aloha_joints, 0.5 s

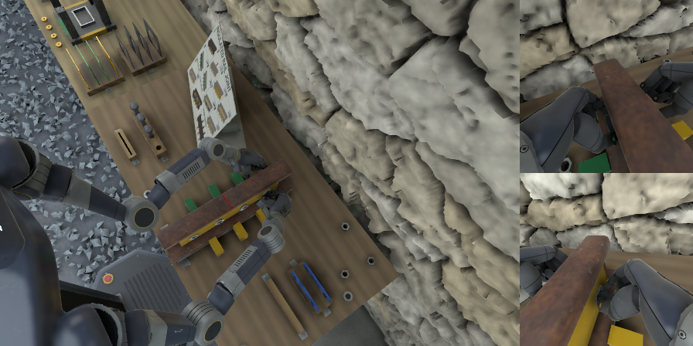R joints 18 41 -46 49 69 -37 8, 655 -37 89, -1 71 -71, 100 0 -1, 7, tips 15 32 124, 15 64 125, 7 43 72, -10 40 65, -21 39 58. L joints -36 49 65 56 -7 -54 -18, 656 40 91, 1 -44 -90, -100 0 -1, 23, tips 14 -21 124, 14 -73 126, 7 -44 64, -10 -42 57, -22 -41 51. Torso joints 669. Base. Camera 321 -341 1286, 27 30 -91, 83 -55 7
[-0.635, 0.858, 1.141, 0.981, -0.127, -0.941, -0.319, 0.24, 0.014, -0.021, 0.124, 0.014, -0.073, 0.126, 0.007, -0.044, 0.064, -0.010, -0.042, 0.057, -0.022, -0.041, 0.051, 0.313, 0.720, -0.801, 0.855, 1.201, -0.640, 0.140, 0.07, 0.015, 0.032, 0.124, 0.015, 0.064, 0.125, 0.007, 0.043, 0.072, -0.010, 0.040, 0.065, -0.021, 0.039, 0.058, 0.669, 0.000, 0.000, 0.000]

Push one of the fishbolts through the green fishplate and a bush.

[-0.627, 0.856, 1.141, 0.989, -0.120, -0.953, -0.327, 0.27, 0.015, -0.018, 0.124, 0.015, -0.075, 0.126, 0.006, -0.043, 0.073, -0.010, -0.041, 0.064, -0.022, -0.040, 0.057, 0.311, 0.720, -0.801, 0.854, 1.201, -0.639, 0.140, 0.07, 0.016, 0.032, 0.124, 0.015, 0.064, 0.125, 0.007, 0.044, 0.072, -0.010, 0.040, 0.064, -0.021, 0.039, 0.058, 0.669, 0.000, 0.000, 0.000]
